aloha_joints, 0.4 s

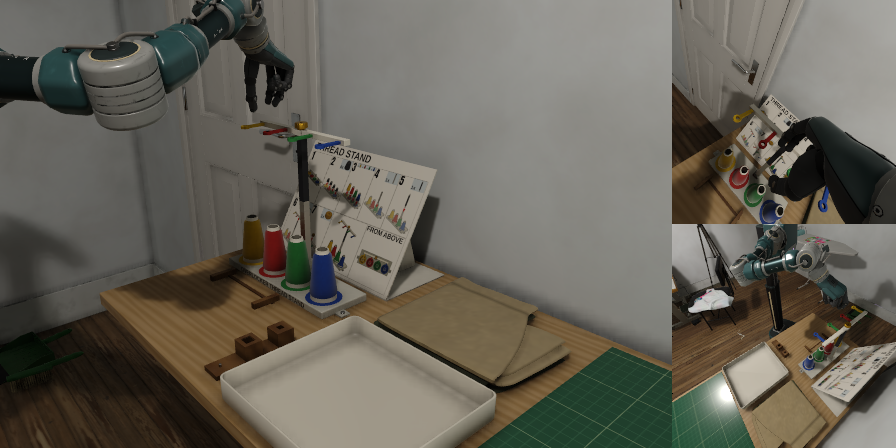R joints 61 83 -43 93 86 -66 17, 542 -447 1200, 7 17 -98, 99 -10 5, 44, tips 15 17 124, 24 76 125, 6 77 125, -10 40 66, -22 39 59. Torso joints 805. Base. Camera -473 -1095 1384, 84 41 -35, 43 -90 -2
[1.057, 1.448, -0.757, 1.619, 1.504, -1.156, 0.289, 0.46, 0.015, 0.017, 0.124, 0.024, 0.076, 0.125, 0.006, 0.077, 0.125, -0.010, 0.040, 0.066, -0.022, 0.039, 0.059, 0.805, 0.000, 0.000, 0.000]

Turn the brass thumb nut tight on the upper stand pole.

[0.997, 1.583, -0.773, 1.783, 1.514, -1.077, 0.551, 0.46, 0.015, 0.018, 0.124, 0.024, 0.076, 0.125, 0.006, 0.077, 0.125, -0.010, 0.040, 0.066, -0.021, 0.039, 0.059, 0.805, 0.000, 0.000, 0.000]
